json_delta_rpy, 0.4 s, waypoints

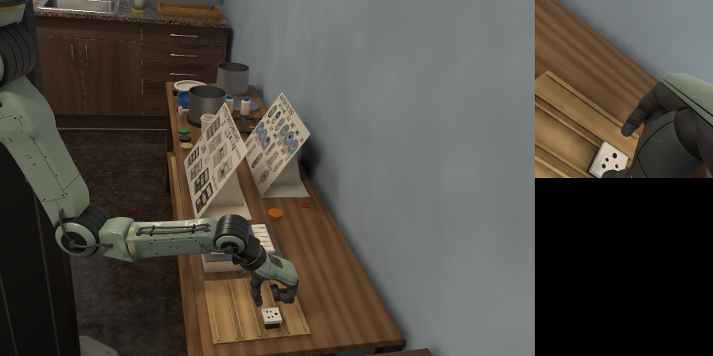R 434 486 80, 0 1 -100, 36 93 1, 31, tips 20 21 149, 20 91 150, 8 52 90, -13 48 80. Base. Camera 1085 -116 927, -67 55 -49, 58 81 12

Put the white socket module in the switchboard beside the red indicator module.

{"arm": {"position": {"x": 9.2, "y": -2.8, "z": -41.2}, "rotation": {"roll": 0.7, "pitch": -0.9, "yaw": -0.5}, "thumb": {"thumb_x": 0.1, "thumb_y": -0.3, "thumb_z": 0.0}, "index": {"index_x": -0.1, "index_y": 0.2, "index_z": 0.0}, "middle": {"middle_x": 0.0, "middle_y": 0.0, "middle_z": 0.1}, "ring": {"ring_x": 0.0, "ring_y": -0.1, "ring_z": 0.3}}}
